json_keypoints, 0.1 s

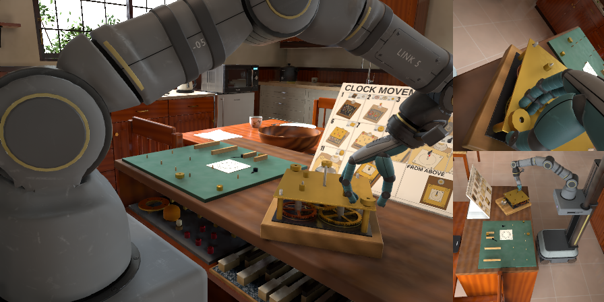R 515 -113 99, 0 -9 -100, -21 97 -8, 32, tips 12 17 105, 20 61 105, 5 62 105. Base. Camera -28 -344 323, 65 71 -26, 74 -67 1
{"arm": {"points": [514.8, -103.0, 218.3, 520.1, -138.5, 100.9, 509.1, -88.2, 96.6], "thumb": [12.2, 17.0, 104.6], "index": [20.0, 61.1, 105.3], "middle": [5.4, 61.5, 104.9]}, "base": [0.0, 0.0, 0.000]}

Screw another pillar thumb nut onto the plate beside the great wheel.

{"arm": {"points": [515.0, -102.7, 216.7, 520.0, -138.0, 99.4, 509.2, -88.4, 95.0], "thumb": [12.7, 18.6, 104.7], "index": [20.0, 60.0, 105.3], "middle": [5.4, 60.5, 104.9]}, "base": [-0.1, 0.0, 0.000]}
